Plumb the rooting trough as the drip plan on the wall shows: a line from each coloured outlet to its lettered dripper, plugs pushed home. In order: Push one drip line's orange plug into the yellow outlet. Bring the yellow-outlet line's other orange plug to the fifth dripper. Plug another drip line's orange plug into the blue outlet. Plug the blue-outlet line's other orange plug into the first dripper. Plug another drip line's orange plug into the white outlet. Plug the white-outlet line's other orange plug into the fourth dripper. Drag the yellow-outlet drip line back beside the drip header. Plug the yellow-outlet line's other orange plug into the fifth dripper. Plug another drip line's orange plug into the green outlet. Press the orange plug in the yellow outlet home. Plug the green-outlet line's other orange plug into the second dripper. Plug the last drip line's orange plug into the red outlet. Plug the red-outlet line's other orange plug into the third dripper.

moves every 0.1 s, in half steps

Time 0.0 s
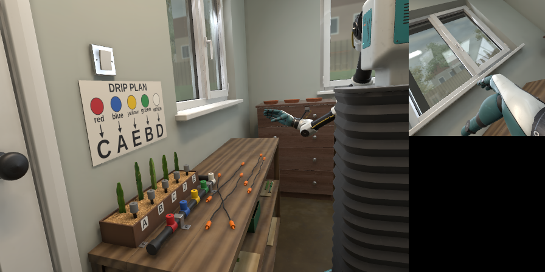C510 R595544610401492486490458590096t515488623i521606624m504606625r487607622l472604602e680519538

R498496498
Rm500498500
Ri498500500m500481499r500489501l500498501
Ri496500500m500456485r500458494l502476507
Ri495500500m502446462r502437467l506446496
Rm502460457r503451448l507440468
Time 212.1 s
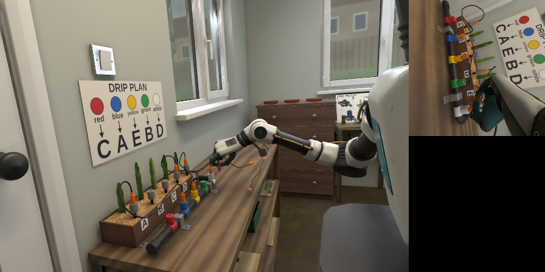C510 R507576486460579547411479461001t518535606i518557609m507545563r490543556l478542551e615567440

R448488464554474510500
R448490464554474510500
R451492466550474510500
R457504474542478510500
R469516485534484508500
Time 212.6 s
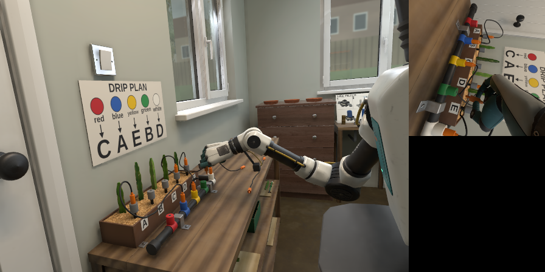C510 R494573479443551564423493437001t518535606i518557609m507545563r490543556l478542551e603579430

R480526493522490505500
R490524498512494503500
R498516500
hold
hold
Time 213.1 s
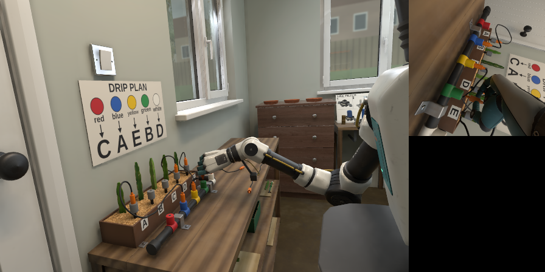C510 R491578479439543566426498433001t518535606i518557609m507545563r490543556l478542551e602582426

R500496496
hold
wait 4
R500496500
hold
hold
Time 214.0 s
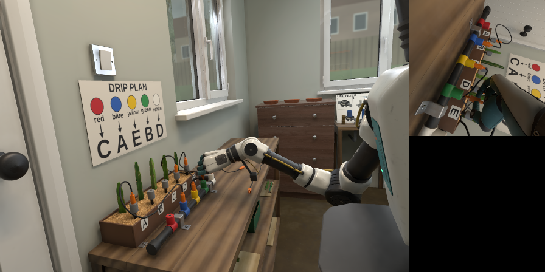C510 R491578479439543566426498433001t518535606i518557609m507545563r490543556l478542551e601582426

hold
hold
R500500498502500498500
R502504498504500498500
R502506498
R502508498
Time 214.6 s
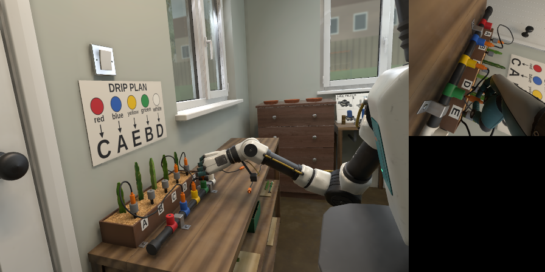C510 R491579479439543567426500433001t518535606i518557609m507545563r490543556l478542551e601583425

R500510498
R500512498
R502512498498500504500
R504514500496500506500
R504514500494500504500
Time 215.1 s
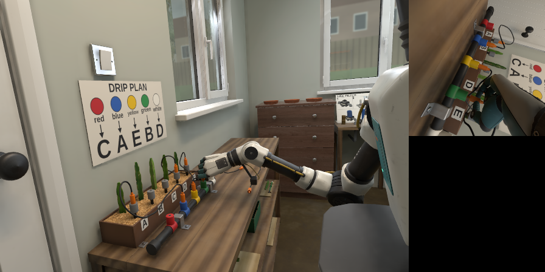C510 R491582479438542567426498433001t517535606i518557609m507545563r490543556l478542551e603583425

hold
hold
hold
hold
R502510498498500502500
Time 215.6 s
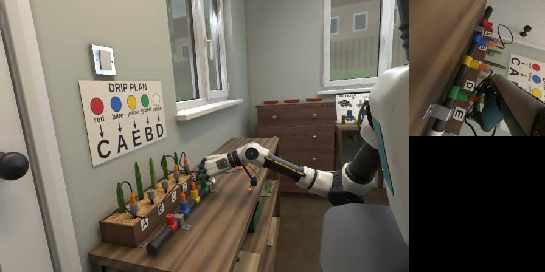C510 R491582479438542566426496433001t517536606i518557609m507545563r490543556l478542551e603583425

R502520498492500510500
R504530498485500515500
R504538500481500517500
R502540500483500513500
R500532500490500508500
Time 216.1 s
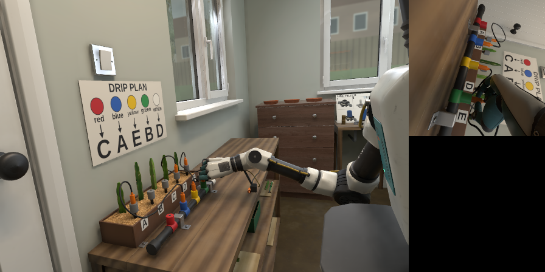C510 R492584479433540562427482434000t513536606i518558609m507545563r490543556l478542551e607582425

R502528498
hold
hold
R502510498500500498500
R502500500t510524483
R502498500502500500500t509517489i504480485m500499502r500499502l500499501
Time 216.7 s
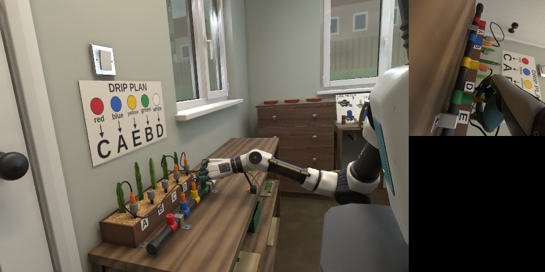C510 R491585479432540561428479434000t511537605i519558609m507545563r490543556l478542551e608582426

Rt507503498i501496495m499500506r500499504l501499503
R502500498t506492502i499508499m499499510r500497507l501498507
Rt505489503i498510500m500499508r500498507l500499505
Rt503489503i498509500r500499505
Rt501496500i499506500m500500502l500500502
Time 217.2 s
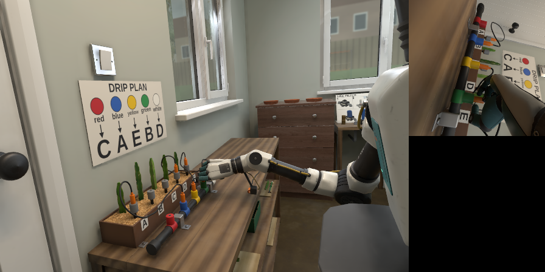C510 R492586480432540562428479434014t517527608i517567608m506543573r490540564l478540557e608582425

Rt500500499i499504500r500500502
R500494496
R508490490i499501500l500500501
R519486481i500499500
R533478467
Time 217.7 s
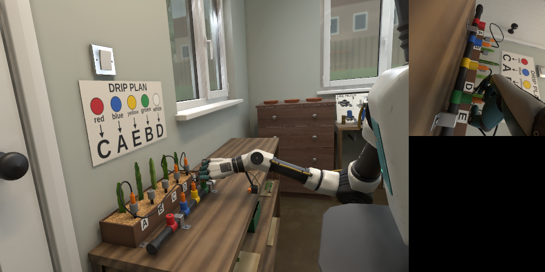C510 R493584478432540562428479434015t517526607i517570608m506543574r490540566l478540559e610582426

R540470456502500498500i500498500
R529454443506494494500i500498500
R507444430510490490500
R481450421515484485500
R464468418517482481500i500499500
